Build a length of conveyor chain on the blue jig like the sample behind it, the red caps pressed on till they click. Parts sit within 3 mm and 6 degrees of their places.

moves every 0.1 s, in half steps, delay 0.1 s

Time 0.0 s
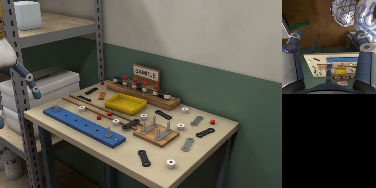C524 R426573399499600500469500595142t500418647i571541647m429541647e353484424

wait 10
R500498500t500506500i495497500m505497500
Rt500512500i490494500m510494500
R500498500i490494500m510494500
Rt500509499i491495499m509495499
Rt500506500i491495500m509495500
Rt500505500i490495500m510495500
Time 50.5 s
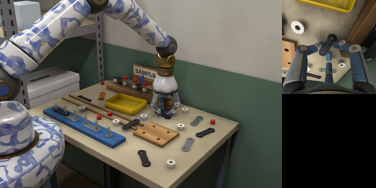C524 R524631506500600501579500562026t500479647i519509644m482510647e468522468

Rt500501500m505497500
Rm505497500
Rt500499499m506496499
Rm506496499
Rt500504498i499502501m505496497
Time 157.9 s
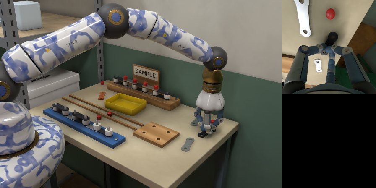C524 R557631471500600500560500420003t500485644i501497638m502510643e482537460

Rt500488504m483504503
Rt500494501i511508504m491501501
Rt500499500i510507504
R501502501
R500492500i501501501m498500501
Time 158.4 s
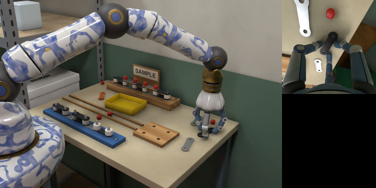C524 R558631471500600500560500420037t500472647i523513647m479513646e482537460

R500482500t500501500i501500500m498500501
R500468500i499499499m499500500
R500460500
R500464500i499499500
R500474500
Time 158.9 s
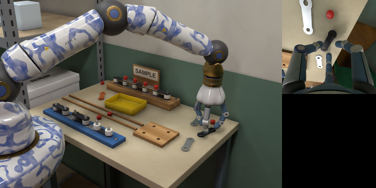C524 R558625471500600500560500420038t500473647i524514647m477513647e481534460

R500484500
R500490500
hold
hold
hold
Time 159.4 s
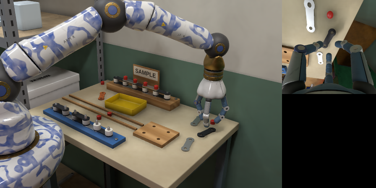C524 R558621471500600500560500420037t500473647i523513647m477513646e481532459

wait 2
R504516502500498500500
R507532502500496500500
R506542503
R501542501500498500500
R501532501500498500500
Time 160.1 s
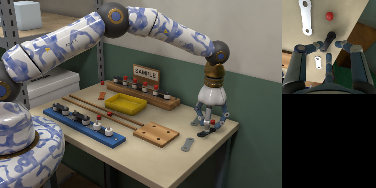C524 R559628472500600500561500421037t500473647i523513647m477513646e482536460

R501520499
hold
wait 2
Rt500505500i495498500m504499501
hold
Rt500505500
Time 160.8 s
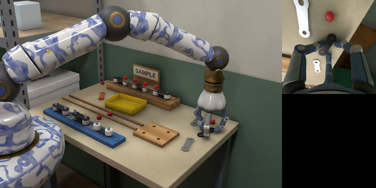C524 R559631472500600500562500422036t500474647i523513647m477512646e483539460

Rt500505500i495497500m505498500
Rt500505500i496497500
Rt500501500i496497500m504498500
Ri495497500m504497500
R500506500m504497500
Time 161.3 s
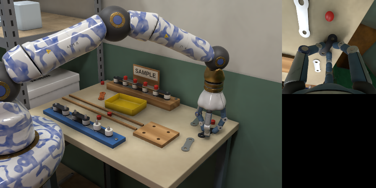C524 R559631472500600500562500422024t500480647i517510647m483511647e483539460

Ri495496500m504497500
Ri495496500m505497500
Ri495496500m505497500
Ri494496499m505497499
Ri494496499m505496499
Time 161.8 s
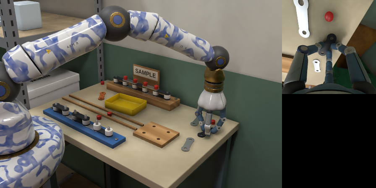C524 R559630472500600500562500422017t500478647i511507648m488508647e483539460

Ri499498499m505496499
hold
Rt500509497i493494495m506495496
hold
Ri491494495m506495495
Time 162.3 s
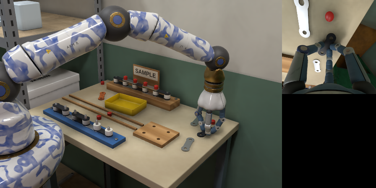C524 R559631472500600500562500422012t500478647i508506647m492506647e483539460

Rt500507497i492493495m506494495
Rt500507497i491493495m507494495
Rt500508497i491492494m508493495
R497496500t500509496i490492493m509492494
R494480500t500510496i489491492m510492493
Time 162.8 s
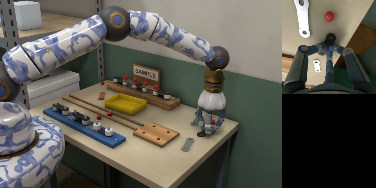C524 R559631472500600500562500422008t500481646i505506646m493506645e484539460

R477462499500488500500t500511495i488491492m512492492e475462512
R448454496500472500500t500512494i487490491m513491491e456430511
R425458498499458499500t500513494i486490490
R415470496499450501500t500514493i485489489m514490490
R414478495499444501500t500515493i484489489m515490489
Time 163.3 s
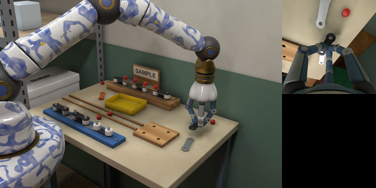C524 R549622471501600500575500434007t500480646i505505645m494505645e475525461

R414482495499442501500t500516492i484489487m516490488
R412484496499444501500t500517492i483488487m517489488
R414484498499444501500t500518491i482488486m518489486
R414484498499442501500t500519491i481487485m519488486
R414484495499444501500
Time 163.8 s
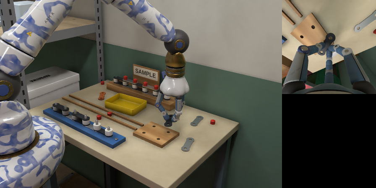C524 R526617470500600500598500481007t500480647i504505645m494505645e460507457

R414484495500444503500
R414484495500444503500
R414484495499444501500t500519490
R412484496497444503500
R414484495498444504500
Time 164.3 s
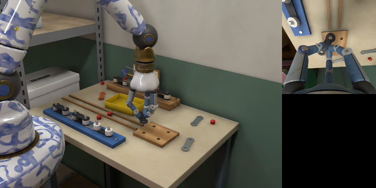C524 R502613469500600500594500533007t500480647i504504645m494505645e445495449

R415486493500444503500
R414488495500450503500
R415494496499460501500
R431506495499474501500
R455518498
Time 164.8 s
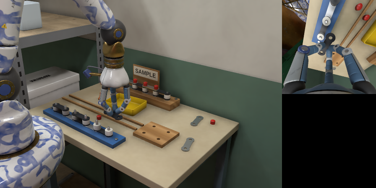C524 R479610468499600499569502572007t500480647i504505645m494505645e431488439

R479522500
R492514500
R497506500501500501500
R500502500
hold
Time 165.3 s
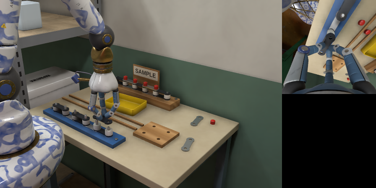C524 R472614468498600499565502576007t500480647i504505645m494505645e430488439

hold
hold
hold
R501504501497498503500
R500508503496498504500
R501510504497498506500
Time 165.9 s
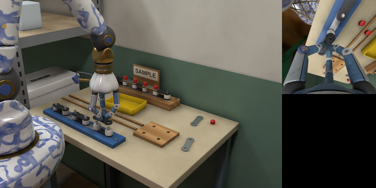C524 R472615468497600498565504576007t500480647i504505645m494505645e431488440

R500512503497498506500
R500514500498498504500
R500514500
R500516500
R500516500
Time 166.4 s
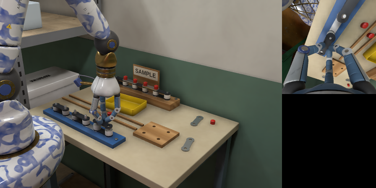C524 R472618468493600496564507577007t500480647i504505645m494505645e435490444

R500512500t500513493i489492491m512492491
Rt500504497i504500498m497501498
Rt500496500i515507501m487507501
Rt500495500i516507502m486507502
Ri514507503
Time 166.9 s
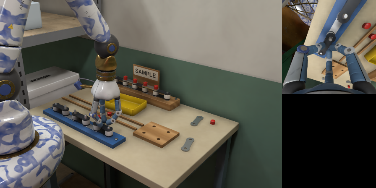C524 R472620468494600496564507577016t500479646i511507645m488508645e437491445

Ri507503501
Ri502501500
hold
R500498500t500498500i502501500m497502500
R500482500
R504466499500502500500m498501500
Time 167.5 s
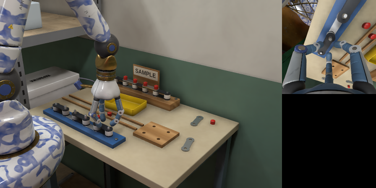C524 R472620468494600496564507577034t500475646i521512646m479512647e437491445

R522458494499510499500i501501500
R546460491497520500500
R570476485497536500500
R587492483499550499500
R594502482500556497500
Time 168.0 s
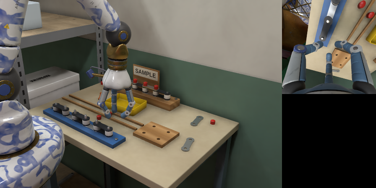C524 R484611466493600496578508562037t500474646i523513647m477513647e435489442

R591506481499556496500
R591506481499556496500
R593506480499556496500
R593508480500556494500
R591508481500556494500
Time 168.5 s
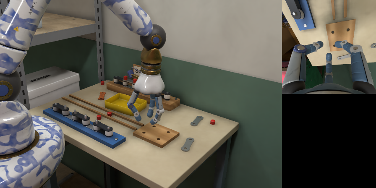C524 R509613460495600498599506514037t500474646i523513647m477513647e450496448

R590508483500556494500
R591510481502554493500
R587514483502548493500
R580516484500538494500
R560520489500522497500
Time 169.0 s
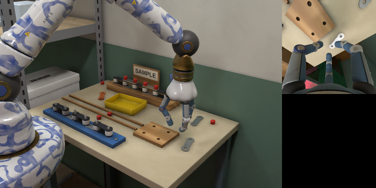C524 R533616455499600500594501465037t500474646i523513647m477513647e464507452

R537522493500508497500
R517516498
R506508500
R500504500
hold
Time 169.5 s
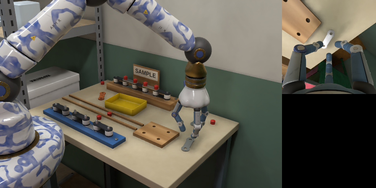C524 R541620454500600500591500459037t500474646i523513647m477513647e471514452

R500500500
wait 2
R500516500
R499534499
R499542499
R500542500501498499500
